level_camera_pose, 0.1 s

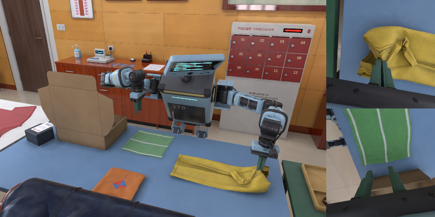R -141 573 1249, 0 100 0, -31 0 -95, 36. L 458 687 868, -6 100 -6, -95 -4 32, 2. Base. Camera 1536, 0 41 91, 100 -1 0
R465643562500600500469500405036 L615672467494600494405496532002 B500500500

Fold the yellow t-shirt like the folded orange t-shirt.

L611667468495600494405497532001
